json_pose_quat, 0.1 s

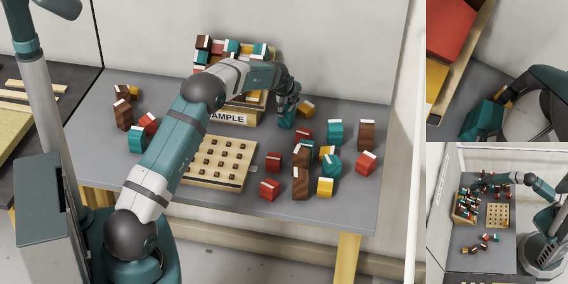R 591 499 59, -4 4 -100, 79 61 0, 23, tips 15 20 124, 15 73 125, 6 44 69. Base. Camera 52 -913 1270, 16 73 -66, 97 -25 -4
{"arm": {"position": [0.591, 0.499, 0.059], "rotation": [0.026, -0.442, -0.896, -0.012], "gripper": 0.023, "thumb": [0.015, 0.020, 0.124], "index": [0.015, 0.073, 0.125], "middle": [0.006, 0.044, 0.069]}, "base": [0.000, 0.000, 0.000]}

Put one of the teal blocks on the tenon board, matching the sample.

{"arm": {"position": [0.591, 0.499, 0.062], "rotation": [0.025, -0.442, -0.897, -0.011], "gripper": 0.008, "thumb": [0.016, 0.034, 0.121], "index": [0.017, 0.059, 0.122], "middle": [0.006, 0.044, 0.067]}}
